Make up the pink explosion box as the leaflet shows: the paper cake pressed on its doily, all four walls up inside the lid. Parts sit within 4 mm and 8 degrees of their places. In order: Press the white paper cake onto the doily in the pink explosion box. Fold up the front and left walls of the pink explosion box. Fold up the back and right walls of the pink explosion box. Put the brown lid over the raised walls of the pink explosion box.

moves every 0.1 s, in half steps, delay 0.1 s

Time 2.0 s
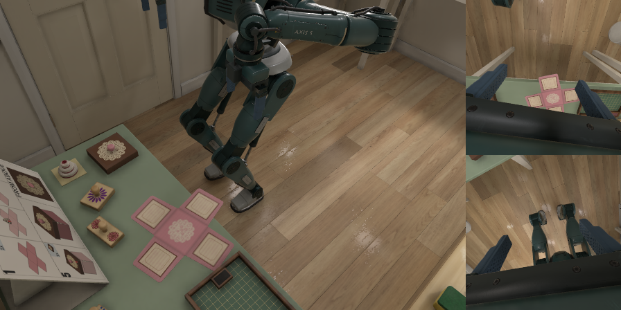C548 R453636501500600499446501584110e415601563 L519648423500600499555500416110e591605440

hold
B502501504
B506504513
B512509525
B519514537
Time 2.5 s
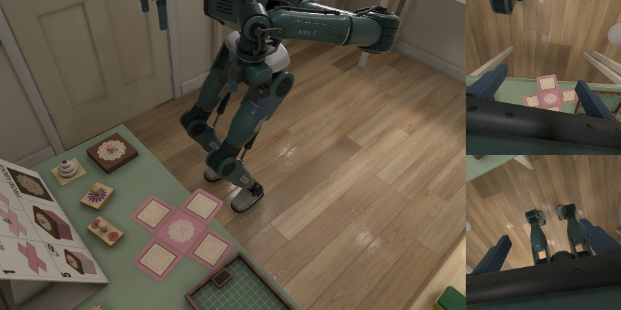C548 R454636498500600499444501583110e414601560 L521648422500600499557499418110e592605440

B525517549
B529521559
B531524566
B534526571
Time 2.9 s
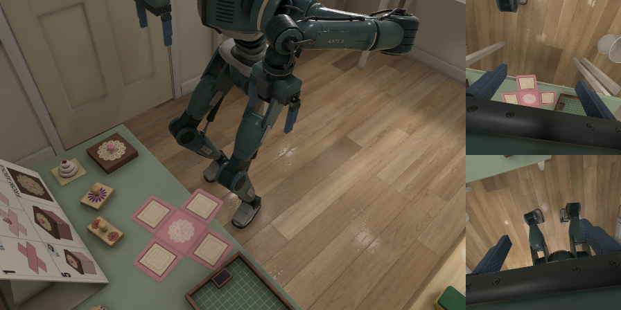C548 R459636474501600499432501573110e410601533 L537648410500600499569499428110e603605440

B535527574
B536527575
B535527575
B534526571
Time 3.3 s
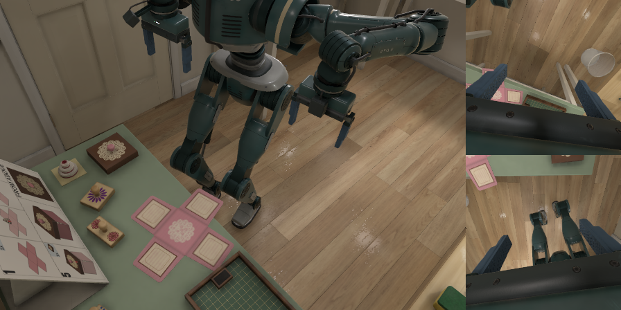C548 R473636443501600500417501556110e412601490 L564648398500600499584500445110e621605442

B531524565
B527520557
B523517548
B518513537
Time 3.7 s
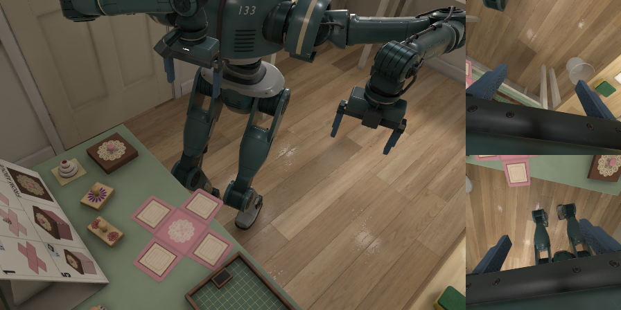C548 R490636420501600500408501539110e422601452 L588649393500600499593500462110e636605448

B513509525
B506504513
hold
hold
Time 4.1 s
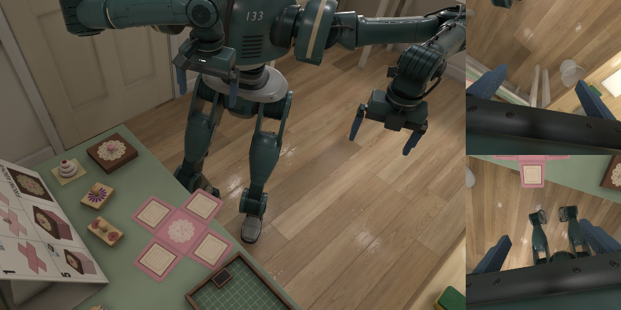C548 R497636412501600500406501533110e428601438 L596649392500600500595500468110e642605451

hold
hold
hold
hold
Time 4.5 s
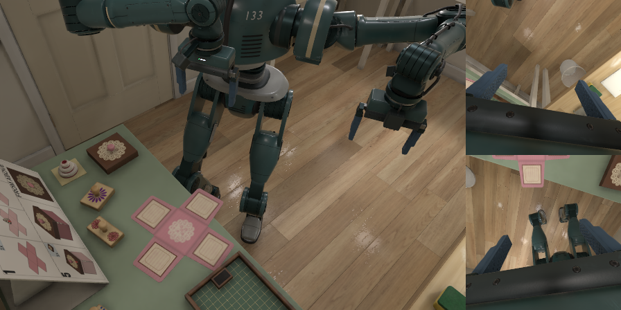C548 R497636413501600500406501533110e428601438 L596649393500600499595500468110e642605451

R490506501500502500497
R477512501500504500486e477494513
R456522501500506500500e459482529
R436530502500508500485e443492538
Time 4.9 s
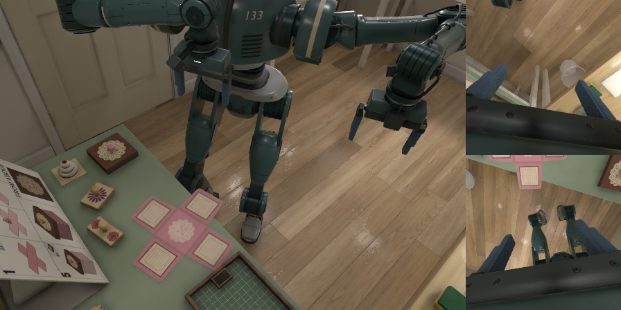C548 R493638413501600500406501535096e426600439 L596649393500600499595500468110e642605451

R417540502500510500500e430518540
R409546502500512500482e427532543
R404548501500514500500e431536548
R405550503500514500481e434538553
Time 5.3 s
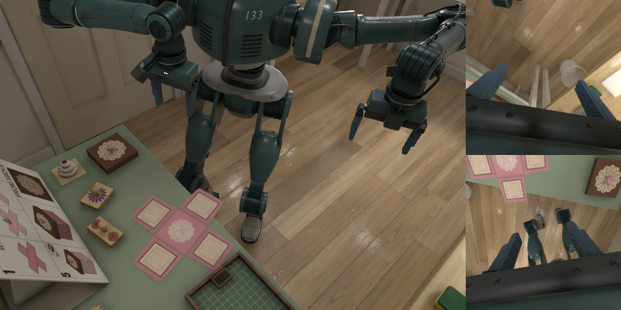C548 R475647413501600499410501543070e411603448 L596649393500600499595500468110e642605451

R405548503502514499500e438534558
R404548501501514502485
R404548501501514502500
R405548503501512502500
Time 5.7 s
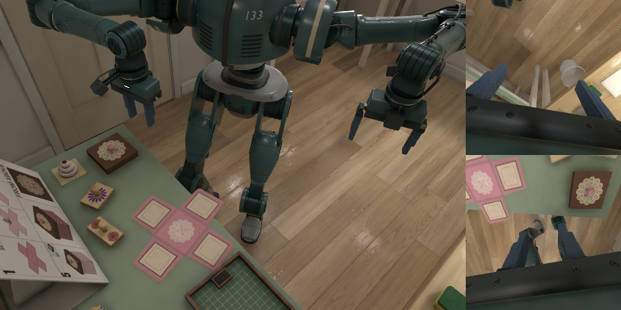C548 R454657414501600499415501552045e398610461 L596648393500600499595500468110e642605451

R402548502500512500500
R402548502500514500500
R404548501501514502500
R404548501501514502500
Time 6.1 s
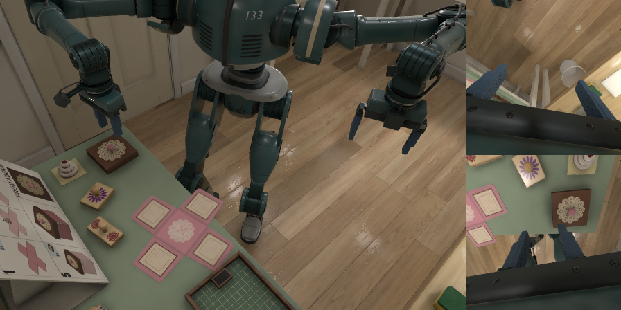C548 R432668414501600500420501561045e389617474 L596648393500600499595500468110e642605451

R405548503500514500500
R405550503500514500500e487514541
R406550501501514502500e489510534
R408552500499512502500e493512527
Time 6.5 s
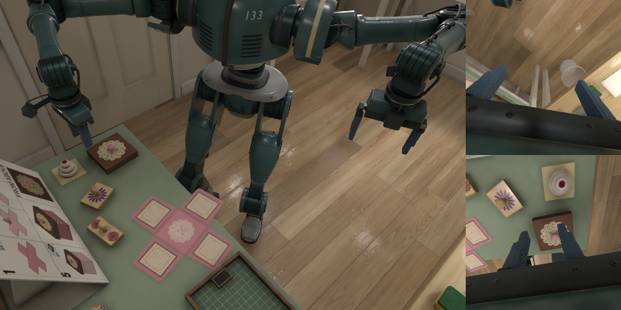C548 R411679415501600500427500569045e385622484 L596648393500600499595500468110e642605451

R421552503498510501500
R440550503500510500500
R466540500
R491528498
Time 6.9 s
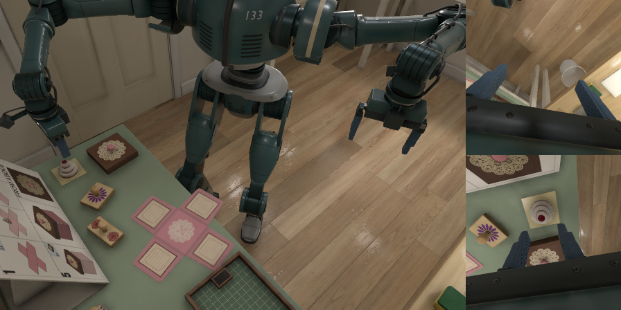C548 R396690415500600500433500574045e384625489 L596648393500600499595500468110e642605451

R500514500
hold
R500500500
hold
R502502499500502500503
R501506496
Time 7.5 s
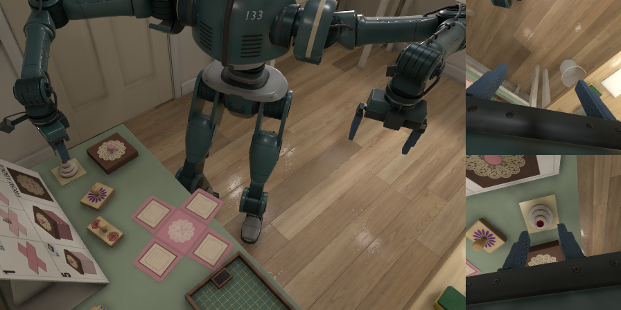C548 R395693415500600500433500574045e384626489 L596649393500600499595500468110e642605451

R500512494500500500496
R500522492
R500530492500500500496
R500532494500500500496
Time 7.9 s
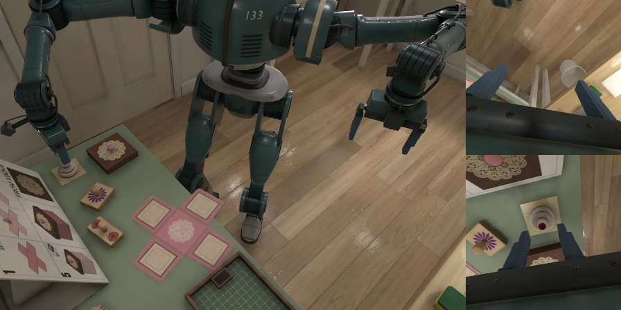C548 R395696414500600500433500575044e385627487 L596649393500600499595500468110e642605451

R499530496
R500524500500500500496
R500516500
R500508500
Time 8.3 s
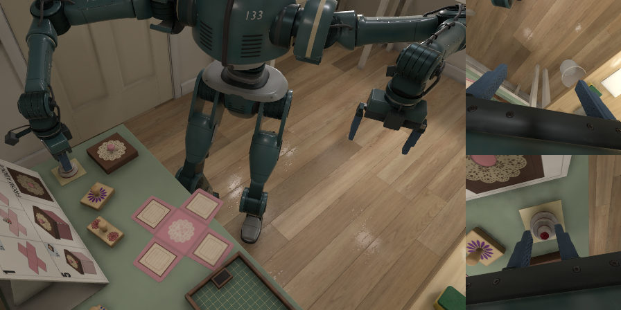C548 R395702413500600500433500575036e385630485 L596649393500600499595500468110e642605451

hold
hold
R500500500500500500496
hold
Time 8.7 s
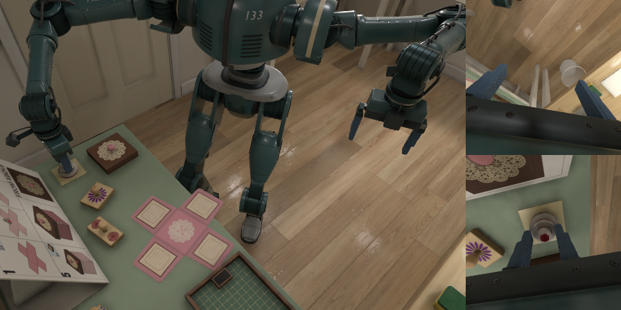C548 R395703413500600500433500575036e385630485 L596649393500600499595500468110e642605451

R500500500500500500496
hold
R500500500500500500496
hold
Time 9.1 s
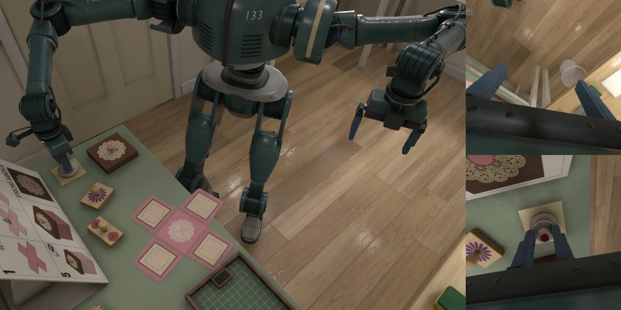C548 R395703413500600500433500575028e385630485 L596648393500600499595500468110e642605451

R499500498500500500496
hold
R500500500500500500496
hold
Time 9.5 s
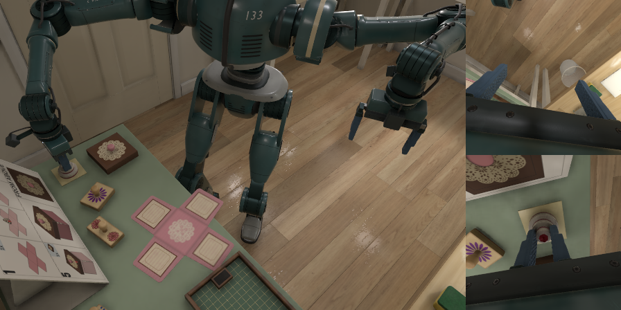C548 R395703413500600500433500575022e385630485 L596649393500600499595500468110e642605451

R500500500500500500496
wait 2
R500490500500500500505
R502476499
R507458496500498500500
R520446490500496500500
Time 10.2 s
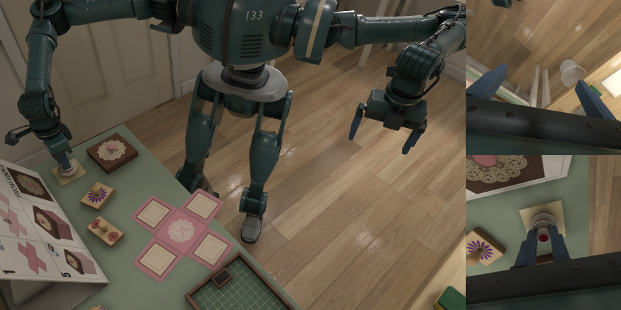C548 R396701413500600500433500575022e385629485 L596648393500600499595500468110e642605451

R549454477500494500500
R576470461500492500500
R589484455500492500500e522492435
R589492455500492500500
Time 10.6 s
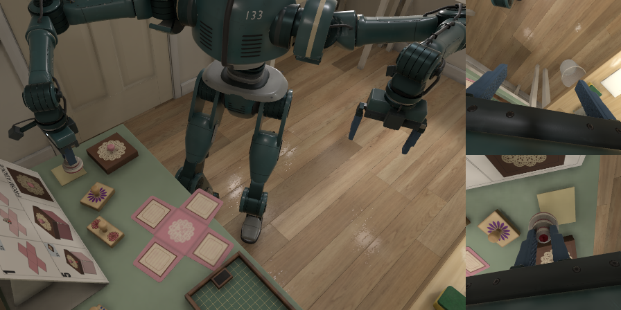C548 R406691408500600500430500571022e387627480 L596648393500600499595499468110e642605451

R591498454500492500500
R591500454500492500500
R591500454500492500500
R592498452498492499500
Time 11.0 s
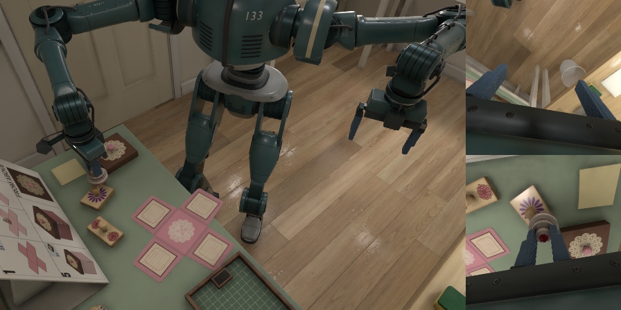C548 R425690398500600500426499567022e394627465 L596648393500600499595500468110e642606451

R591498454498492499500
R589500455500492500500
R591500454500492500500
R591500454500492500500
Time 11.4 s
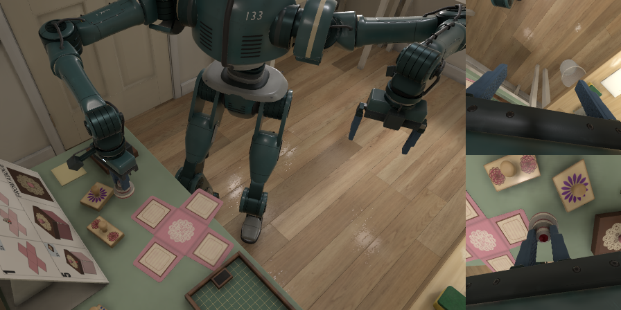C548 R446690387500600500422500562022e405628450 L596648393500600499595499468110e642606451

R591500454498492501500
R591500454498492501500
R589504455498492501500
R587510455499492498500
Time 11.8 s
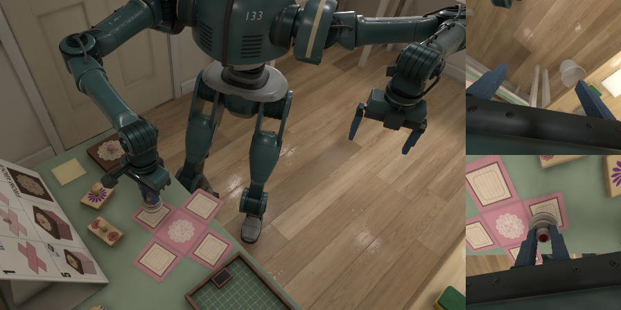C548 R466690377500600500418499558022e422628438 L596648393500600499595499468110e642606451

R569524465499494498500
R547534476498496501500
R521534487
R505526496498498501500
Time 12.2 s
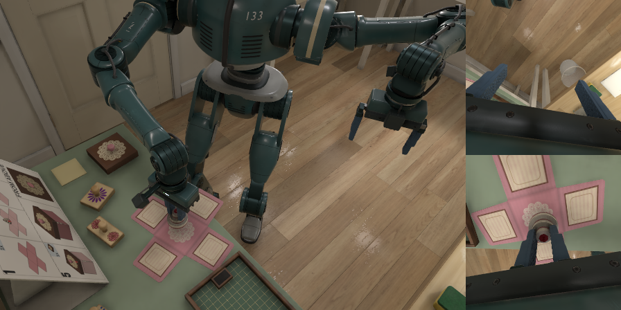C548 R481695370500600500416500554022e438632431 L596649393500600499595500468110e642606451

R500514500
hold
hold
R501508496
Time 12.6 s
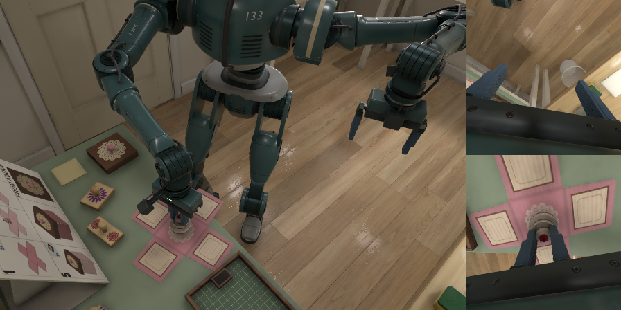C548 R482699369500600500415500553022e440633431 L596649393500600499595500468110e642606451

R500516494500502500500
R501520496
R501518496500502500500
R501516498
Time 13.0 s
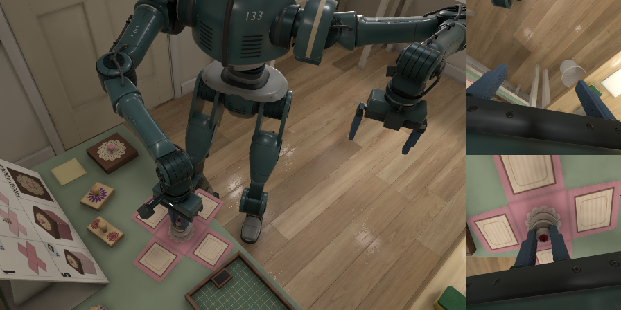C548 R482702368500600500416500554022e441635431 L596649393500600499595500468110e642606451

R500514500
R500510500
hold
hold
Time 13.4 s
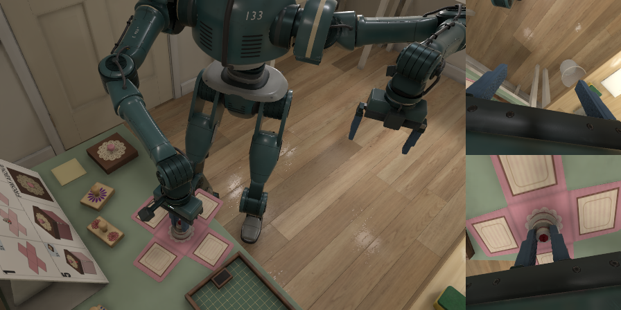C548 R482704368500600500416500554022e442636431 L596648393500600499595500468110e642606451

hold
L499502498
L498506492496500499500
L495512485492500500500
L492518479490498501500
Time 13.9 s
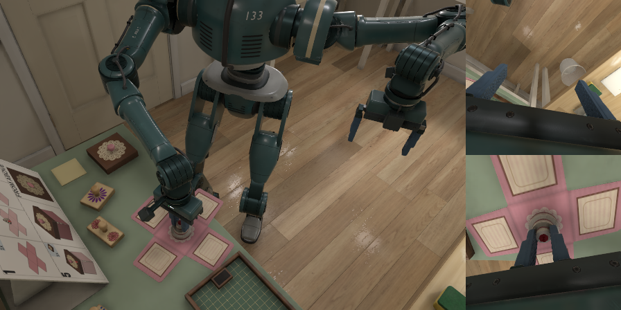C548 R482704368500600500416500554022e442636431 L596649392500600497595499468110e642606451

L490522474485498500500
L486526467481500499500e503512495
L482528460475502501500e502518493
L476530453472504504500e503516495
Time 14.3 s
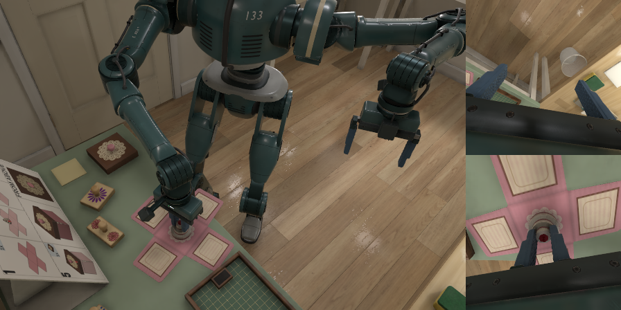C548 R482704368500600500416500554022e442636431 L593655385500599485595495469110e642607450

L471528450470506505500e502516493
L464524448466510504500e502518491
L456518444462514505500e498516488
L452510443460520506500e498518488
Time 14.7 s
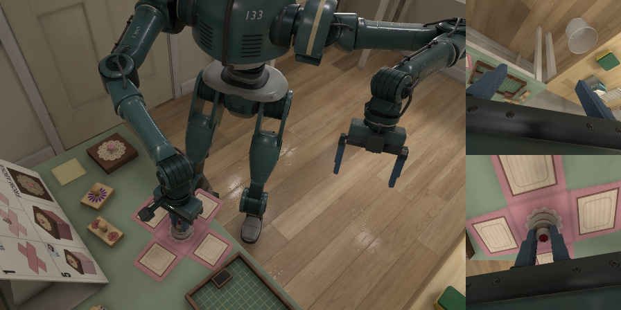C548 R482704368500600500416500554022e442636431 L586660374496592462593489465110e643612447

L447502443456524507500e499520490
L443490442454528506500e498520488
L440478445452534500500e497520484
L438468446449538497500e497520484
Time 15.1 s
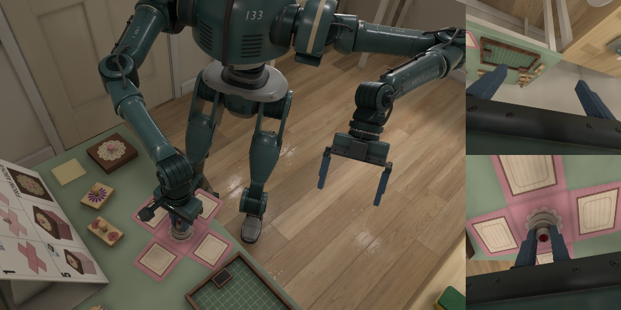C548 R482704368500600500416500554022e442636431 L575660362483575436586479453110e642616444

L438458447446540493500e494518481
L438452454442542486500e494518481
L439446462440542480500e494520481
L437446471439544477500
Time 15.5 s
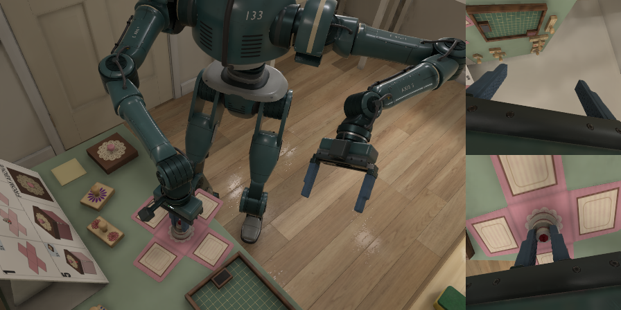C548 R482704368500600500416500554022e442636431 L561651351465547419566450443110e641621440

L434448482438544473500
L430454496436544469500e491518478
L425460508438546466500e490514474
L424470519437546465500e488512474
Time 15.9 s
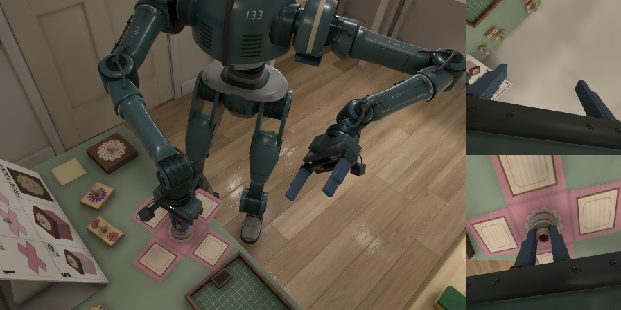C548 R482704368500600500416500554022e442636431 L546640349444518419532415458110e639625435

L424482531438546460500e486514473
L424496539439546458500e488510474
L430508544439544458500e486508475
L435522549441544457500e484510475
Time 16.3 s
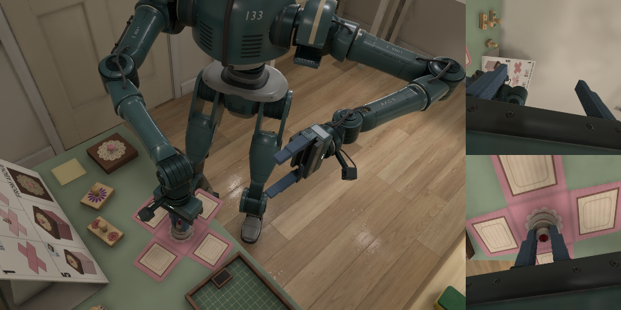C548 R482704368500600500416500554022e442636431 L529637356422506438494400498110e636628430

L443536553445544456500
L450546550447542455500
L459552546448540457500e485504477
L470558540450538459500e486510481
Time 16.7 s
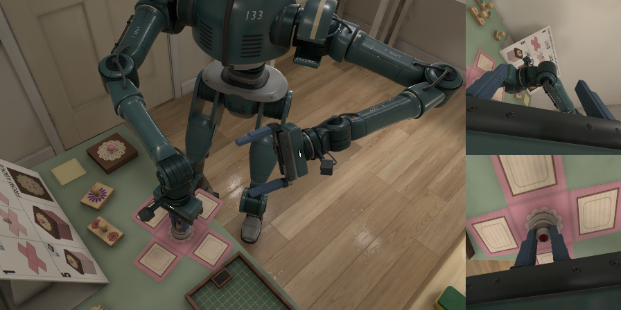C548 R482704368500600500416500554022e442636431 L517646367408514463469416544110e633629424

L479566535454534457500e487510483
L486564529456532459500e486502481
L492564521459530460500
L500560515461528461500
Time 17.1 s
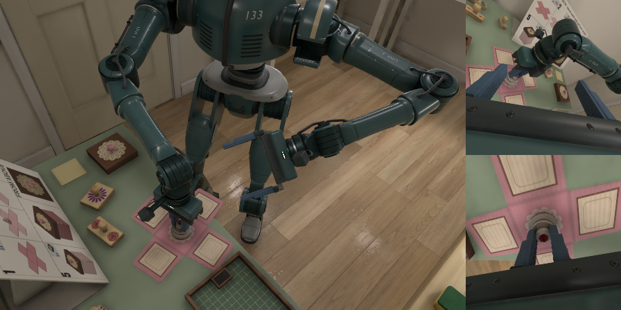C548 R482704368500600500416500554022e442636431 L513660375408534479463449577110e630630420

L505556509466526464500
L507552504469522467500
L509546502473518473500
L510538499478516475500
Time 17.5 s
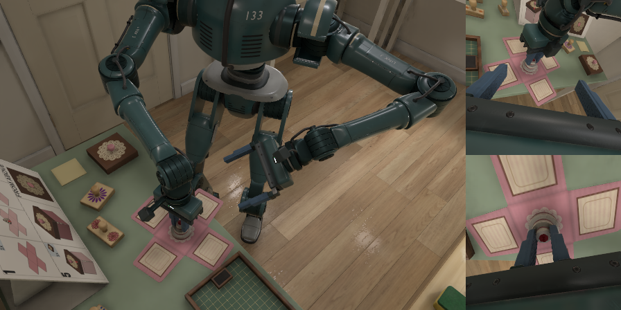C548 R482704368500600500416500554022e442636431 L514672376416552484470480593110e627630417

L511532497481514479500
L509524495484512482500
L507518496488508487500
L505514496493504492500
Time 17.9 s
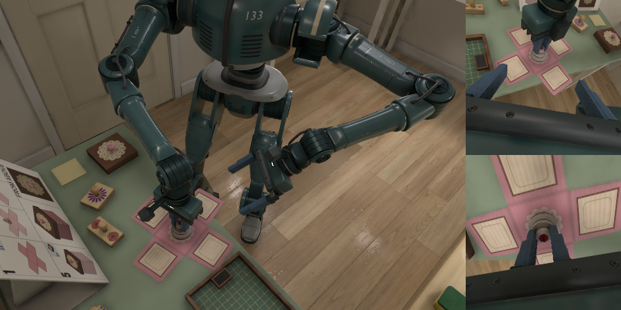C548 R482704368500600500416500554022e442636431 L516678376423562484478497597110e625630415

L503508497496502495500
hold
L500500500
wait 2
R500498500 L500510500
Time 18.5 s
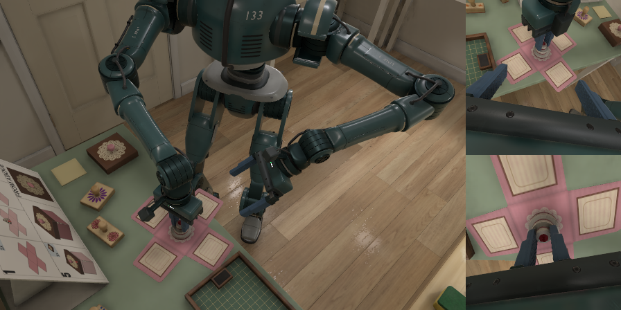C548 R482704368500600500416500554022e442636431 L517680376425564484479500598110e625630415

R498490501501500498500 L500522500
R496482501502500491500 L498538501
R494478500503500482500 L498550501501500502500
R493476498505500475500 L498556501
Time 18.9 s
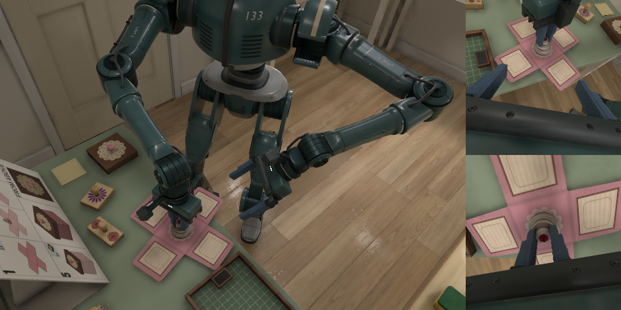C548 R482702368503600500416502554022e441635431 L517684376425564484479500598110e624632414

R491476498507500473500 L500554500
R493480498504500480500 L500542500
R496488499502500487500 L500528500
R500494500502500493500 Le497498497
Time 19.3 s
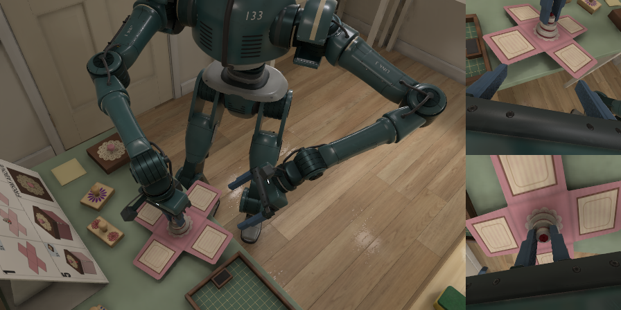C548 R480697368520598504418515555022e435636433 L517695376425564484479500598110e622636413

R500498500 L500504500
L500500500
hold
L500500500
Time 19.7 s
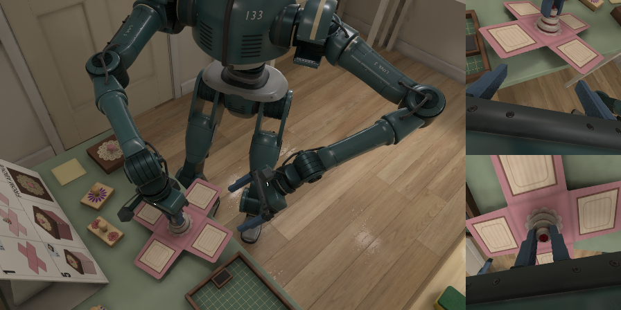C548 R480696368523597505418517555022e435636433 L517697376425564484479500598110e622636413

L494508500
L483516499500498500500
L474524497500496500500
R500502500 L469528495
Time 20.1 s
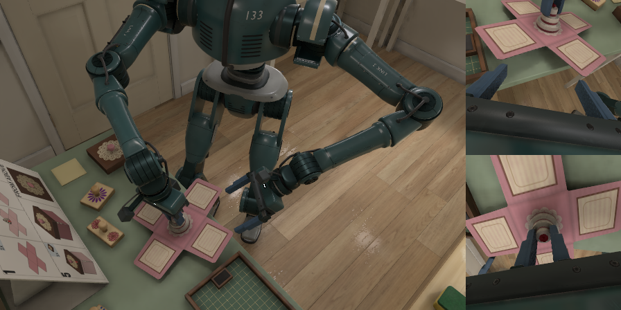C548 R480696368523597505418517555022e435636433 L514699375425564483478500598110e620637412

R500510500499500502500 L472526496
R502518499498500507500 L478520496
R506524500498500515500 L489508497
R509526502496500522500 L498502499
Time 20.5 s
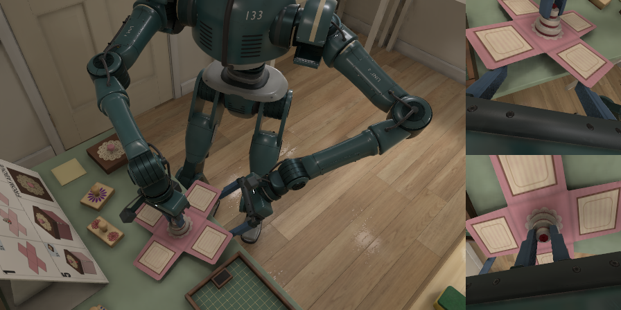C548 R480699367519598504417514555022e436636433 L509705375425564483477500597110e615641408

R509522503495500525500
R507518504494500523500 L498500499500500500482
R504516501496500516500 L491496498501500502500
R502514499498498509500 L482492497499500504471
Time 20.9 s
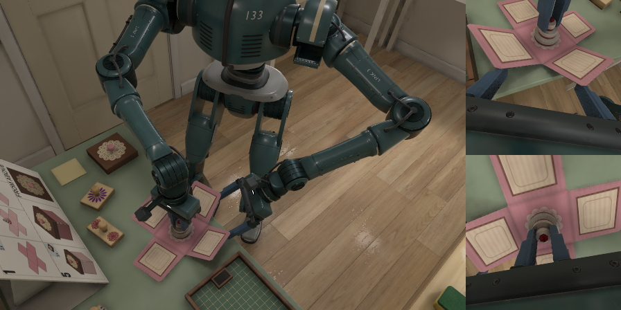C548 R482703368502600500416502554022e441636431 L508705374425564483477500597104e614641408

R500510500 L477488499500500506500
R501508502500500500500 L472484498498500509474
L472482496497500509500
L470484497497500511476
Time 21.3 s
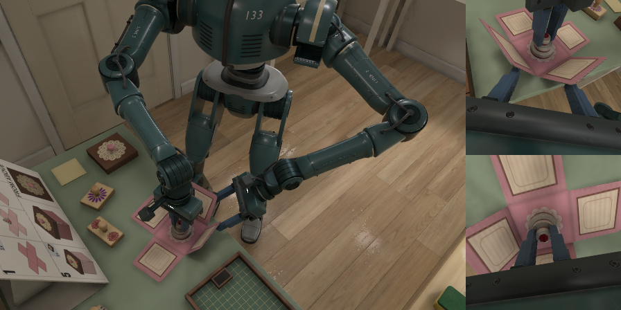C548 R482704368500600500416500554022e442636431 L503702374422560482477500597068e612642407

L466486500497500511500
L468488503499498511490e486512494
L474494510500500506496e489514497
L481498514499500502500e494516502
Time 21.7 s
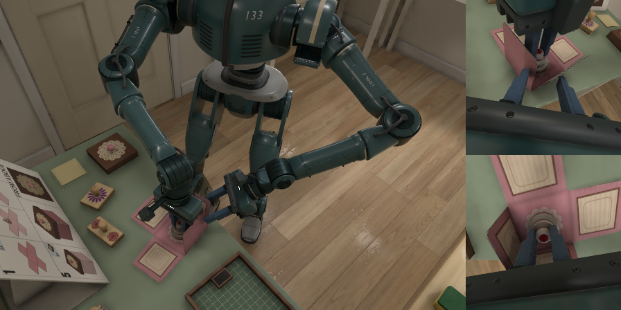C548 R482704368500600500416500554022e442636431 L496699374418553481477500597045e609645405

L490500509e497514503
hold
L498500501
L500502500
